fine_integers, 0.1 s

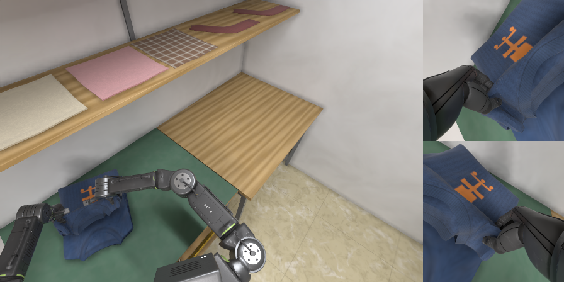R 621 46 894, -20 10 -97, 96 -20 -22, 6, tips 19 33 104, 16 54 105, 3 50 105, -11 46 101, -23 48 92. L 669 239 894, -20 10 -97, -96 20 22, 6, tips 12 -32 103, 16 -52 105, 3 -50 105, -11 -48 102, -23 -47 92. Base. Camera 45 -16 1766, 49 -44 -75, -65 -76 2
62115,4599,89378,-22762,-18418,1396,628,1907,3299,10351,1591,5377,10538,283,4995,10465,-1078,4618,10131,-2335,4762,9157,66908,23861,89439,19058,-23544,-3146,592,1228,-3220,10346,1647,-5154,10503,304,-4991,10472,-1104,-4781,10241,-2295,-4696,9181,0,0,0

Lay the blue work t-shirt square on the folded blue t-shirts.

61739,4752,89022,-22456,-18167,1681,0,1607,5599,9250,1672,3834,9959,331,4439,10258,-1060,4503,10083,-2330,4758,9158,66611,23955,89144,18896,-23353,-3650,0,1535,-5550,9224,1651,-3707,9939,385,-4437,10258,-1053,-4666,10192,-2289,-4692,9182,2,-1,-1
